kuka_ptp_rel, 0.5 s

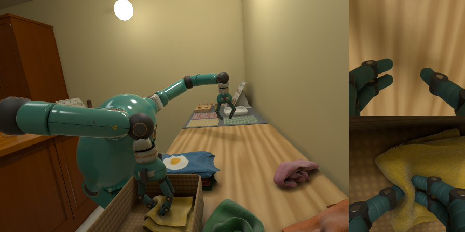R joints 111 134 -89 133 101 -72 22, 322 -452 817, 6 0 -100, 100 0 6, 7, tips 0 -10 145, 12 14 146, -12 14 146. L joints 136 81 -95 98 -71 88 42, 536 278 899, 0 0 -100, 100 -2 0, 35, tips 0 26 145, 12 -26 147, -12 -25 147. Torso joints 321. Base. Camera 512 -887 1156, -24 95 -18, 97 22 -12

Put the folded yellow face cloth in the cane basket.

R: PTP_REL {A1 -0.09, A2 1.11, A3 0.25, A4 0.80, A5 0.25, A6 -0.15, A7 -0.30}
R: GRIP(46.0)
R: SET_thumb({thumb_x 0.0, thumb_y -22.3, thumb_z 3.0})
R: SET_index({index_x 0.0, index_y 19.8, index_z 1.7})
R: SET_middle({middle_x 0.0, middle_y 16.4, middle_z 1.4})
